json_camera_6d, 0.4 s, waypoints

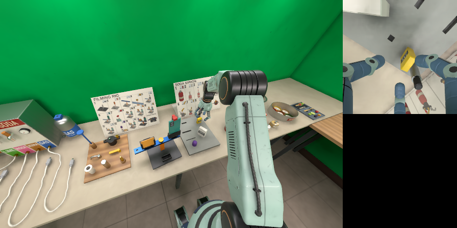R 233 17 858, 0 71 71, -44 -64 63, 53, tips 0 -35 146, 30 17 147, -30 18 147. Base. Head -19 46. Camera 1520, 0 -70 -72
{"arm": {"position": [0.233, 0.017, 0.858], "rotation": [-0.897, 0.312, -0.312, -0.442, -0.636, 0.633], "gripper": 0.053, "thumb": [0.000, -0.035, 0.146], "index": [0.030, 0.017, 0.147], "middle": [-0.030, 0.018, 0.147]}, "base": [0.000, 0.000, 0.000], "head": [-0.329, 0.798]}

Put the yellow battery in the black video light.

{"arm": {"position": [0.232, 0.045, 0.887], "rotation": [-0.893, 0.319, -0.316, -0.449, -0.633, 0.630], "gripper": 0.054, "thumb": [0.000, -0.035, 0.146], "index": [0.030, 0.018, 0.146], "middle": [-0.030, 0.018, 0.146]}, "base": [0.000, 0.000, 0.000], "head": [-0.329, 0.798]}
